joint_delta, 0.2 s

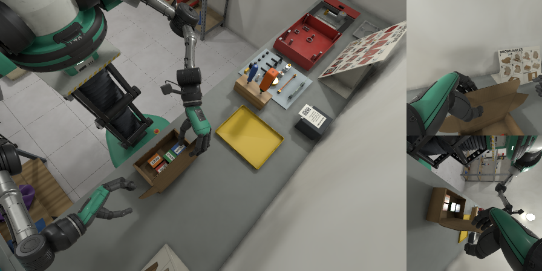R joints 31 38 -6 81 97 -98 -134, 506 -253 1065, 56 50 -66, -66 75 1, 48, tips 15 15 125, 21 78 125, 4 77 125, -12 78 122, -27 80 109. L joints 52 34 -56 100 49 -47 59, 546 -22 1085, 3 -62 -78, -98 12 -13, 38, tips 15 -20 124, 21 -73 125, 4 -73 125, -13 -74 122, -28 -76 109. Torso joints 378. Base. Camera 682 -169 1673, -19 33 -92, 80 60 6

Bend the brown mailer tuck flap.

R500500500500500500500501t500500500i500500500m501500500r500501500l500500500 L500500500500500500500490t500495500i500505500m500505500r500505500l501505500 B500500500
